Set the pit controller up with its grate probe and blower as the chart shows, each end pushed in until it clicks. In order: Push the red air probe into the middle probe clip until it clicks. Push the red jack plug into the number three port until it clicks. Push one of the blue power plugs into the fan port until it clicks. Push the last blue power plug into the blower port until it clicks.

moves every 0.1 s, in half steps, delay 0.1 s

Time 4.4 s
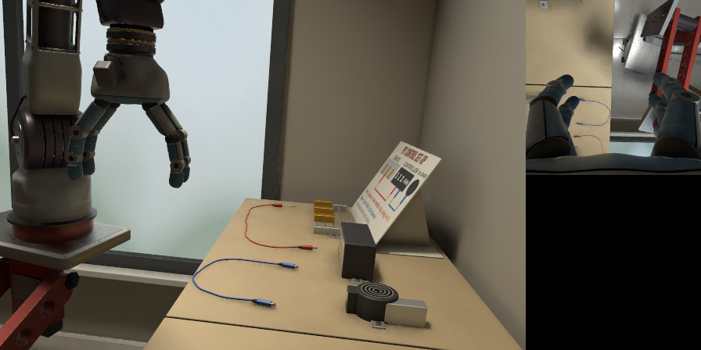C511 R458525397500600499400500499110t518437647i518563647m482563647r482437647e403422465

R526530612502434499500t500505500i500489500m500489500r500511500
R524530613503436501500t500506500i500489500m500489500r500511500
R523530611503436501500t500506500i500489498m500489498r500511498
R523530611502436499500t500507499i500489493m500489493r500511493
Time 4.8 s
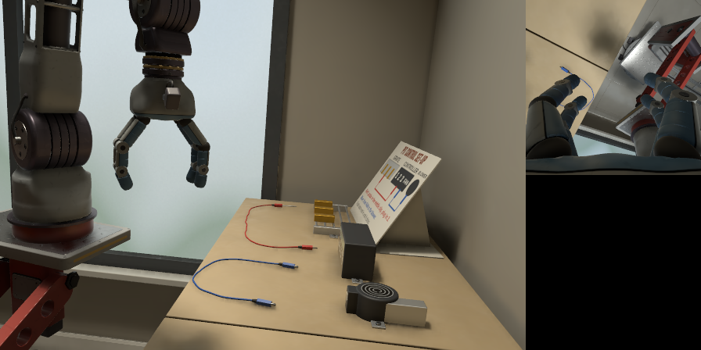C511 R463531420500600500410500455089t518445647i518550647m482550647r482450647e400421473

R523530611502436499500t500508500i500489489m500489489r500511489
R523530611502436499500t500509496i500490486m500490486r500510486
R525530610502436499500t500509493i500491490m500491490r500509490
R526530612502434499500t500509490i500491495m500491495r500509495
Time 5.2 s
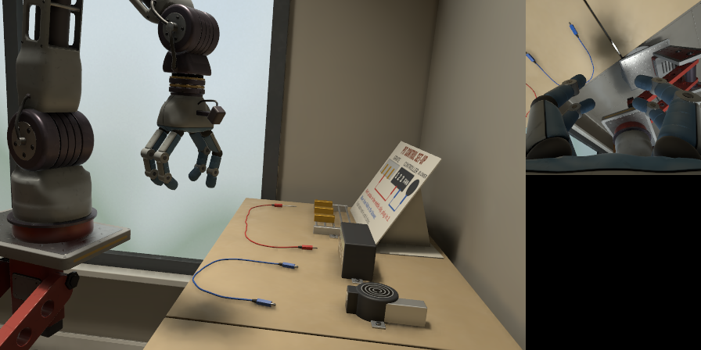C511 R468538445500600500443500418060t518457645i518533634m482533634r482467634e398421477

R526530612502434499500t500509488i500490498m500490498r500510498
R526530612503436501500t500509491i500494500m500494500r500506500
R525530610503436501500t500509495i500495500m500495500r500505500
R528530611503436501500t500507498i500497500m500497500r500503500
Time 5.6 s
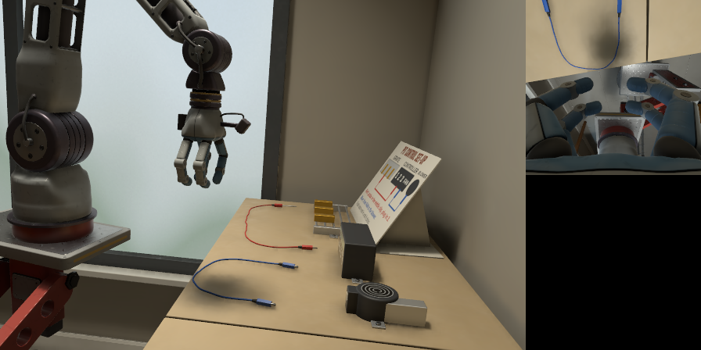C511 R473544467499600500485500401038t518469631i518524631m482524631r482476631e402421479

R526530612504436498500t500506500
R528530611504436498500t500505500
R526530612504436500500t500503499i500498499m500498499r500502499
R528530611503434501500t500505498i500494497m500494497r500506497
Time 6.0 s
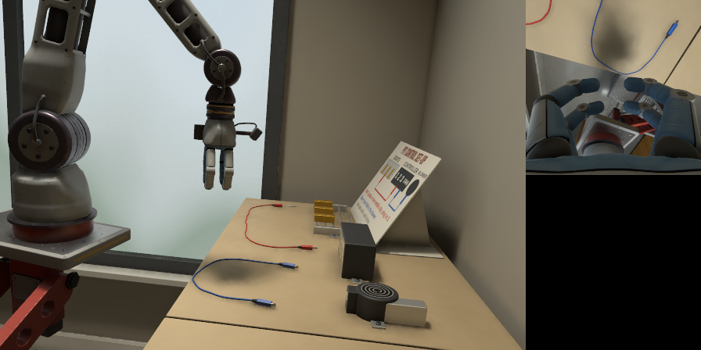C511 R478550489499600500529500404028t518477631i518521631m482521631r482479631e411423484

R526530612503434501500t500501500i500500501m500500501r500500501
R528530611502436499500i500502501m500502501r500498501
R528532613502436499500t500499501
R528530613503436501500
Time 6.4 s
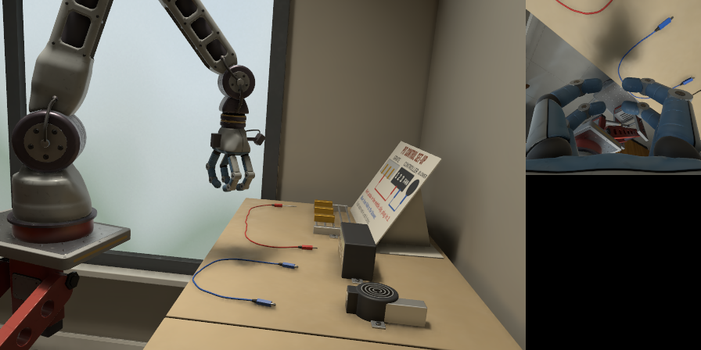C511 R484556512499600500568501427025t518479630i518520631m482520631r482480631e422426493

R527530614503436501500
R526530612504436500500
R526530612504434500500
R525530610503434501500
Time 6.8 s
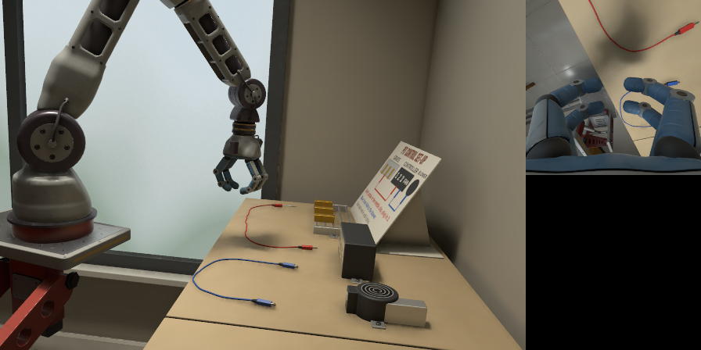C511 R489562535498600500593502464027t518479631i518521631m482521631r482479631e432432505

R526530612502436499500
R526530612502436499500
R526530612503436501500
R525530610503436501500
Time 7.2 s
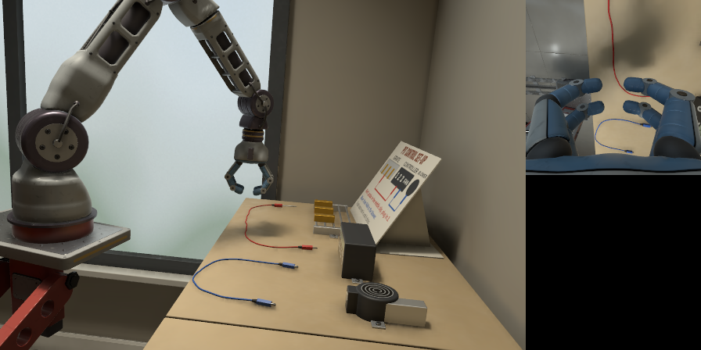C511 R494568557498600500600502509027t518479631i518521631m482521631r482479631e440441519

R526530612503436501500
R524530613502434499500
R524532613502434499500
R525530610504436498500
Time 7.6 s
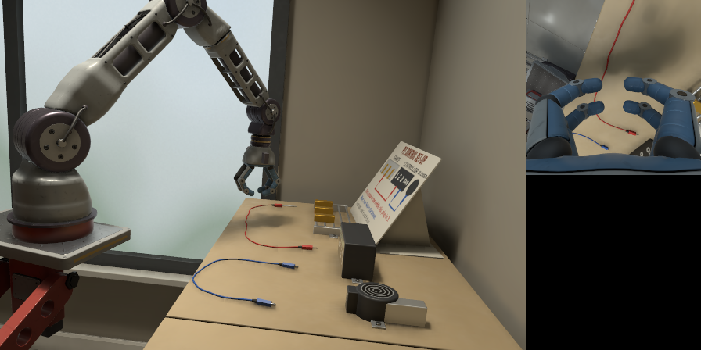C511 R499574579498600499586502551027t518479631i518521631m482521631r482479631e446453533

R526530612504436500500
R526530612503436501500
R524530613503436501500
R523528607502438499500
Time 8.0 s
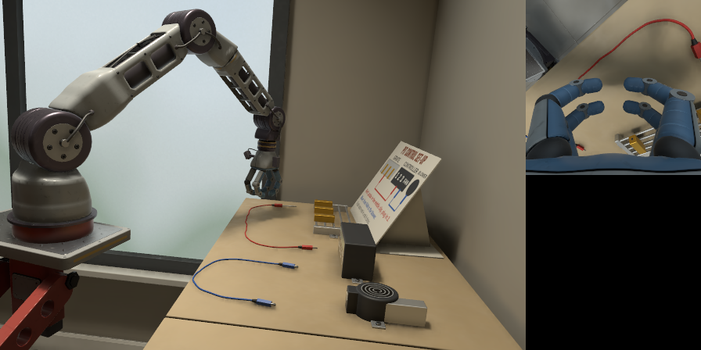C511 R504579599498600500560502580027t518479631i518521631m482521631r482479631e449464543

R522526600502442499500
R521526588502448499500
R518522578503456501500
R516516564502464499500
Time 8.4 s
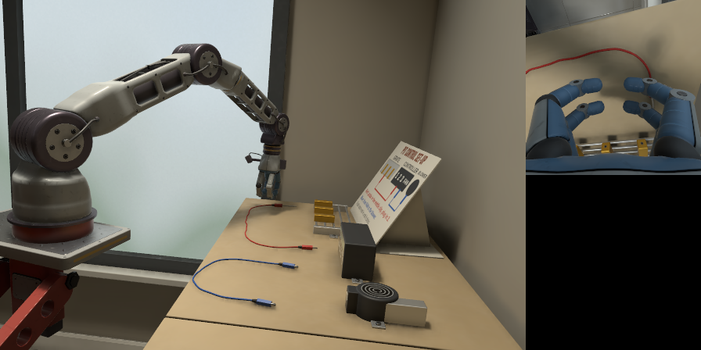C511 R509585621498600499519501598027t518479631i518521631m482521631r482479631e453487557

R512514552502470499500
R506508530502482499500
hold
hold
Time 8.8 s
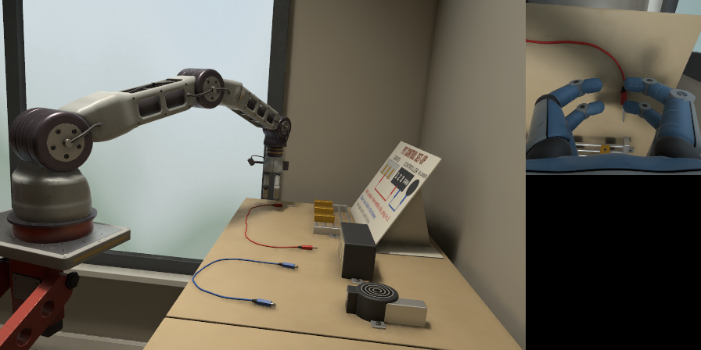C511 R510588630498600499502501600027t518479631i518521631m482521631r482479631e454497560

hold
hold
R504502507500496500500
R504504513500492500500
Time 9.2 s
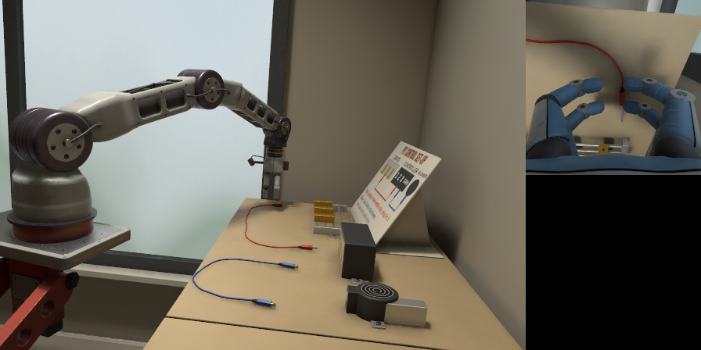C511 R511587630498600500502500600027t518479631i518521631m482521631r482479631e454497560

R502504513
hold
hold
hold
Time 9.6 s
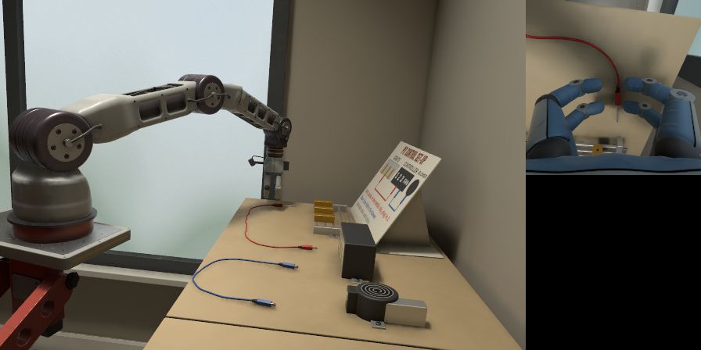C511 R511588631498600500499500600027t518479631i518521631m482521631r482479631e454500561

hold
R505516506
R509532513500502500500
R509544513
R507538510502502499500
R504530505
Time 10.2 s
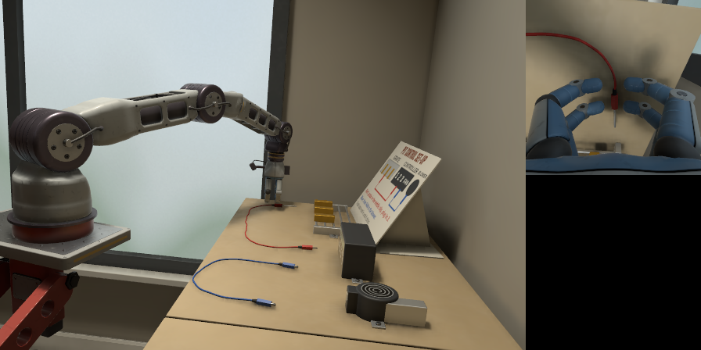C511 R512593633498600500500500600027t518479631i518521631m482521631r482479631e455507563

R501522502
R501512502
hold
R500504500
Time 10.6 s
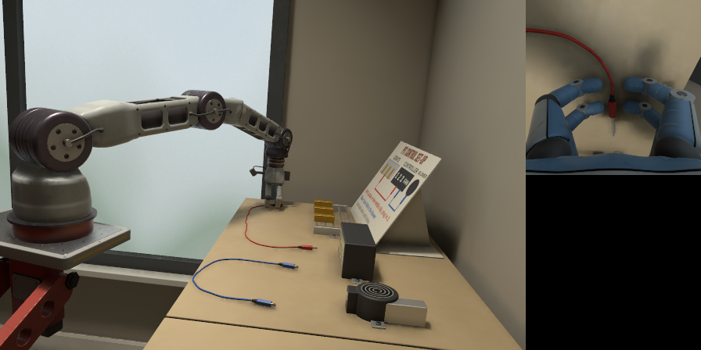C511 R513597634498600500500500600026t518479631i518521631m482521630r482479630e455511563

hold
hold
Rt500505500i500497500m500497500r500503500
Rt500506500i500495500m500496500r500505500
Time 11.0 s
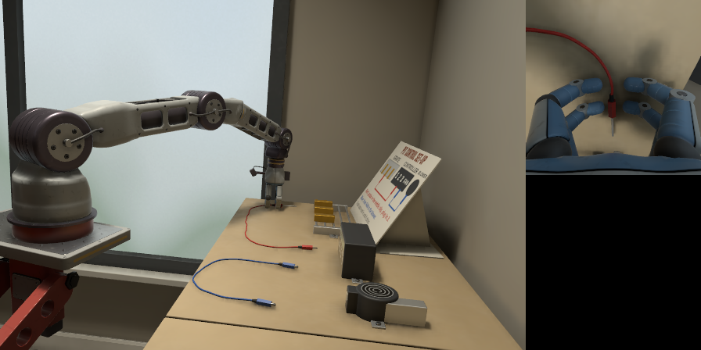C511 R513597634499600500500500600026t518479631i518521631m482521630r482479630e455511563

Ri500495500m500496500
Rt500503500i500495500m500496501r500504501
Rt500502500i500495500m500496501r500504501
Rt500502500i500495500m500496500r500504500
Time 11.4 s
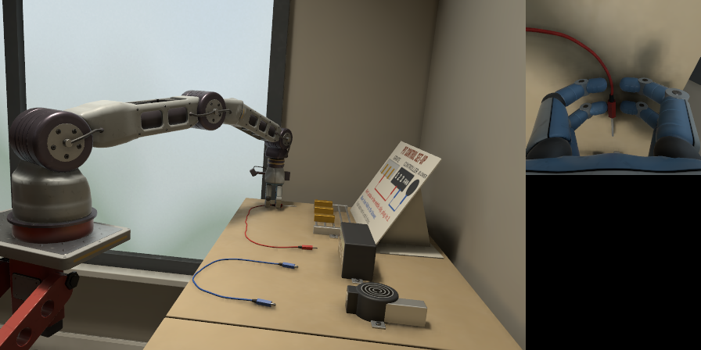C511 R513597634499600500500500600013t518485631i518515631m482516630r482484630e455511563

Rt500503500i500495500m500495500r500505500
Rt500503500i500495500m500495500r500505500
Rt500504500i500495500
Rt500504500i500495500m500501500r500499500
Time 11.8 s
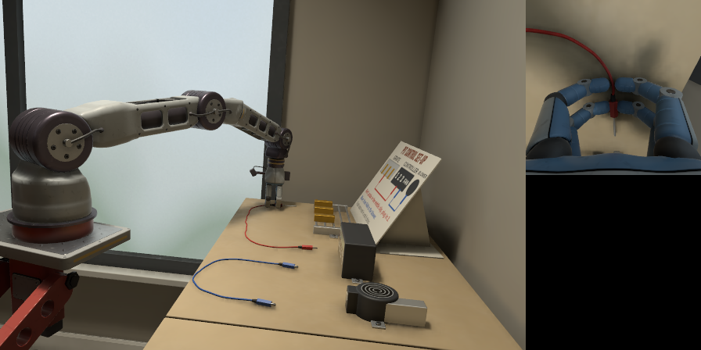C511 R513597634499600500500500600004t518489631i518509631m482512631r482488631e455511563

Rt500504500i500495500
Rt500504500i500495500
Rt500504499i500494499
Rt500505499i500497499
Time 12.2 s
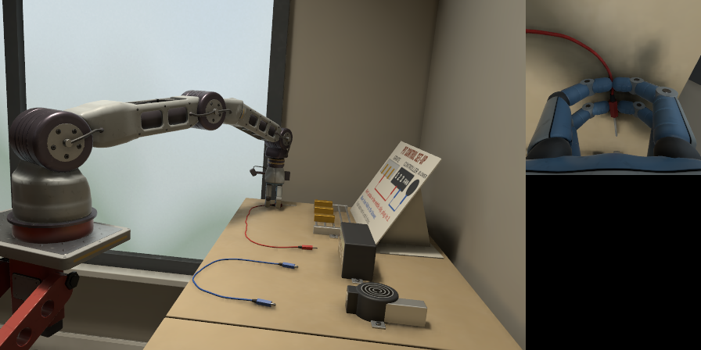C511 R513597634499600500500500600000t518491631i518507632m482513630r482486630e455511563

Rt500509493i500486490m500486492r500514492
Rt500517486i500474478m500474482r500526482
Rt500523479i500466466m500468472r500533472
Ri500467468m500470474
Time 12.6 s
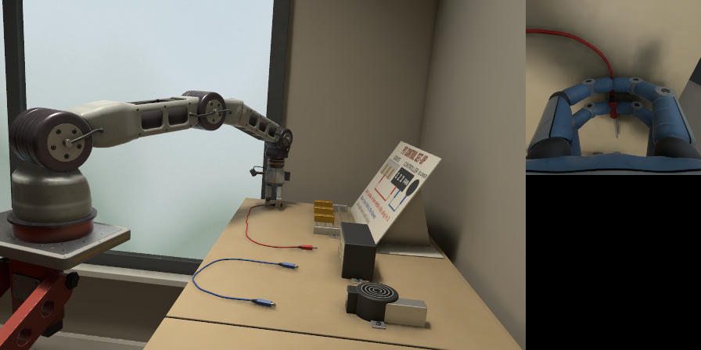C511 R513598634498600500500500600000t518494629i518504629m482509628r482489629e455511563

R500496500m500470475
R500488500t500521482i500468470m500470476r500531474
R500480500
R500474500i500468469
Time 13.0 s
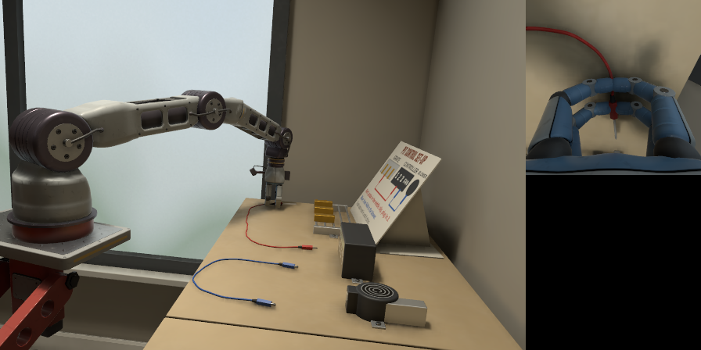C511 R513596634498600500500500600000t519494630i518504630m482509627r482489628e455510563

R500472500
R500474500
R500480500
R500486500
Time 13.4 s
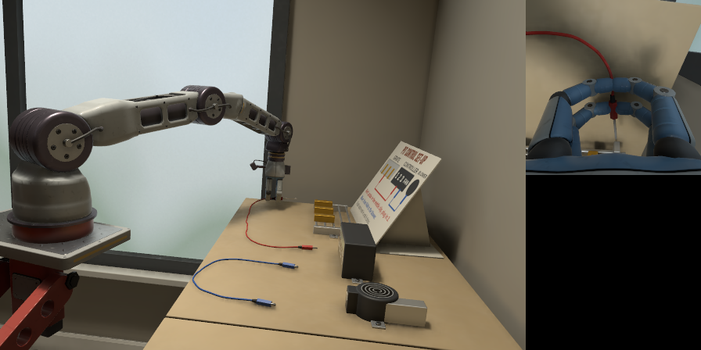C511 R513591634498600500500500600000t519494630i518504630m482509627r482489628e455507563

hold
R500498500
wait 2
R502500481501502502500
R505500460499506503500
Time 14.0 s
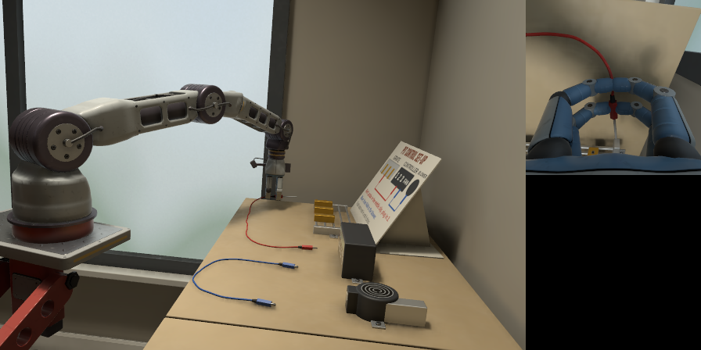C511 R513590634498600500500500600000t519494630i518504630m482509627r482489628e455505562

R509496436499510503500
R509498427500510504500
R509496418500512504500
R513500418500512504500
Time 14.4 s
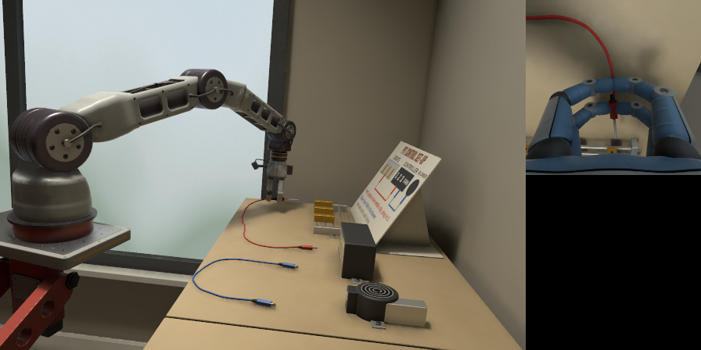C511 R514590623496600500505500600000t519494630i518504630m482509627r482489628e456494557

R515500426500512504500
R518500436500510504500
R519502453
R523502464
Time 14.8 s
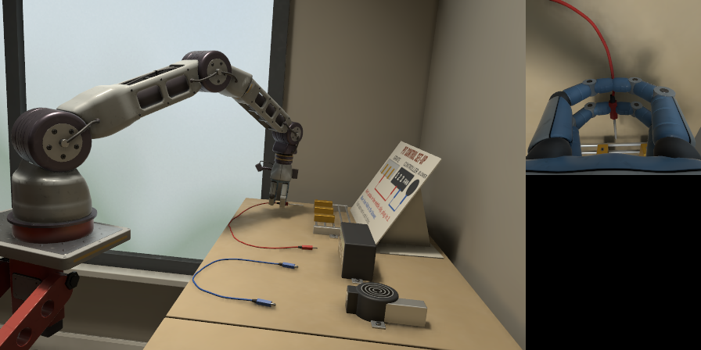C511 R517590607493600501514500599000t519494630i518504630m482509627r482489628e460484548

R523502480
R517502489
R508502498
R504500500500502500500
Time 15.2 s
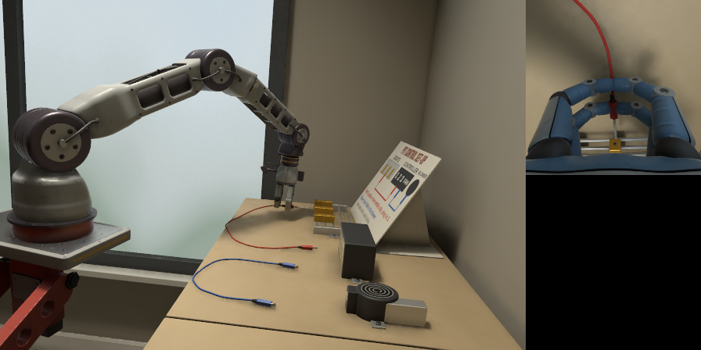C511 R521590603493600501514500599000t519494630i518504630m482509627r482489628e462485547

hold
hold
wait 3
R498500501
hold
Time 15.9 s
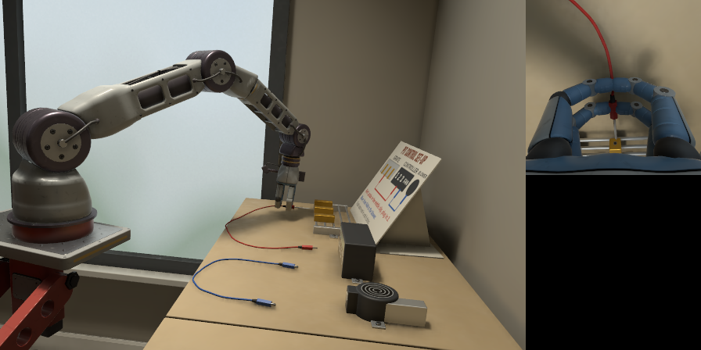C511 R521590603493600501515500599000t519494630i518504630m482509627r482489628e462485547

hold
hold
R504502498
R507502496
R509502496
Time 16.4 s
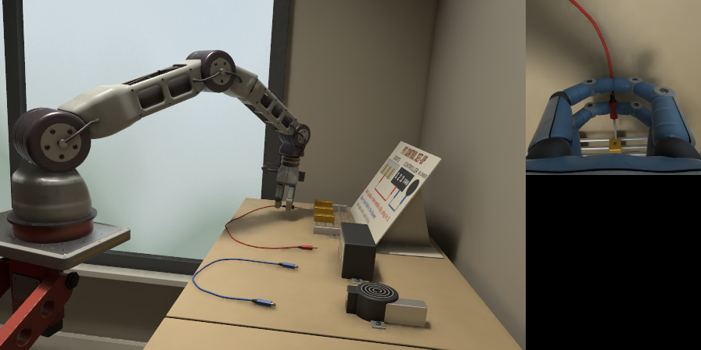C511 R522590603493600501515500599000t519494630i518504630m482509627r482489628e462485547

R510500497
R510502497
R513502498
R513500498
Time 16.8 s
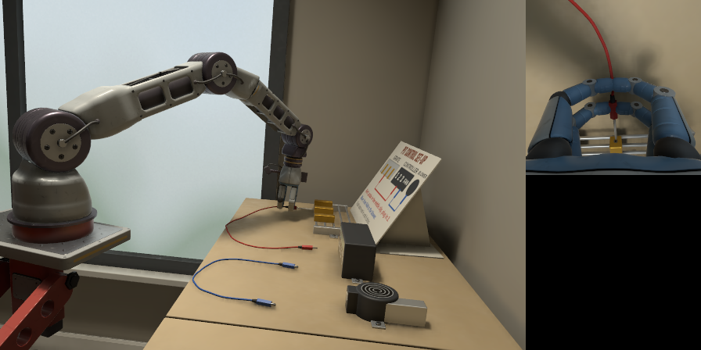C511 R523591603493600501515500599000t519494630i518504630m482509627r482489628e463486546

R513500498
R509498500
R504500500499500498500
hold
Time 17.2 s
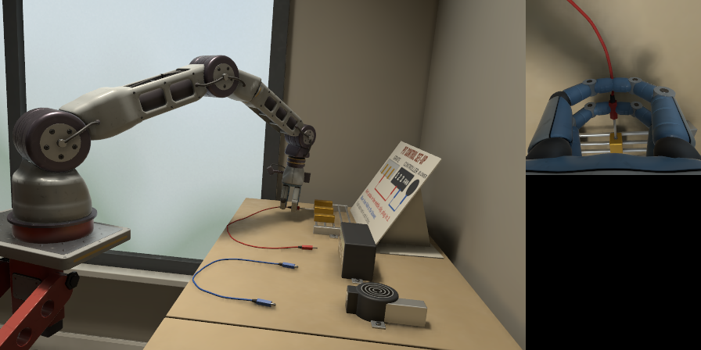C511 R526591602493600501515500599000t519494630i518504630m482509627r482489628e464488546

hold
hold
R509500500
R517500498
R525500497
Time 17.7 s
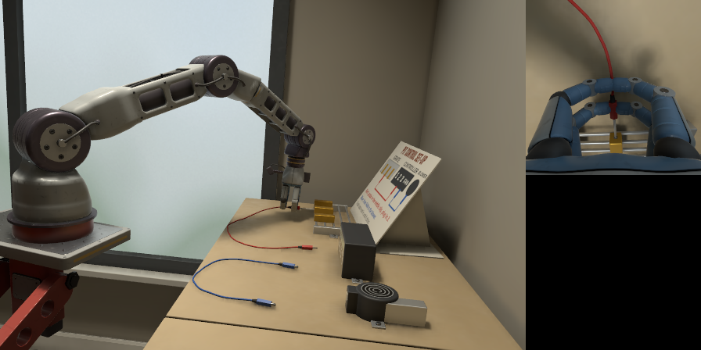C511 R526591602494600501515500599000t519494630i518504630m482509627r482489628e464488546

R525500497
R528500498
R528500498
R530500497
